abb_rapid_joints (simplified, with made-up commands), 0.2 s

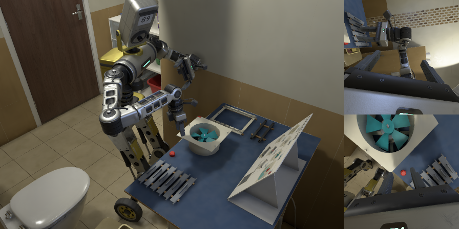R joints 82 65 -78 126 -96 90 19, 384 -242 985, 16 4 -99, 65 -76 8, 46. L joints 48 36 -47 130 -81 33 46, 319 -64 1163, -2 -100 2, -34 2 94, 110. Torso joints 422. Base. Camera 722 -1214 1810, -30 76 -58, 94 35 -1
T_ROB_R: MoveAbsJ [82.3,65.5,-77.8,125.5,-96.4,89.8,18.6], v10, fine, tool0;
T_ROB_R: g_MoveTo 46.0;
T_ROB_L: MoveAbsJ [47.7,35.9,-47.3,130.0,-80.8,32.8,45.8], v10, fine, tool0;
T_ROB_L: g_MoveTo 110.0;
Set_torso [421.6];
Set_base [0.0,0.0,0.0];

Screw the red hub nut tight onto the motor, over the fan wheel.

T_ROB_R: MoveAbsJ [81.8,67.4,-78.0,125.0,-93.3,91.6,7.8], v150, fine, tool0;
T_ROB_L: MoveAbsJ [47.3,36.0,-46.8,129.9,-79.9,32.9,45.3], v10, fine, tool0;
Set_base [0.0,-0.1,0.0];
